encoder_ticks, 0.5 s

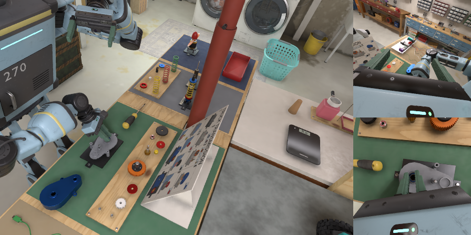R joints 81 19 -95 111 -145 78 78, 434 11 50, 50 18 -84, 34 -94 0, 16. L joints 82 30 -30 131 -105 73 25, 381 27 479, 41 -87 -29, -90 -43 0, 110. Torso joints 497. Base. Camera 841 -521 884, -17 68 -71, 91 39 16
2973,2267,964,3315,400,2939,2935,16,2986,2385,1710,3537,857,2879,2332,110,497,0,0,2048

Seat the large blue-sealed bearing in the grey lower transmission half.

2974,2267,966,3314,400,2938,2935,16,2984,2387,1711,3534,861,2879,2328,70,497,0,0,2048
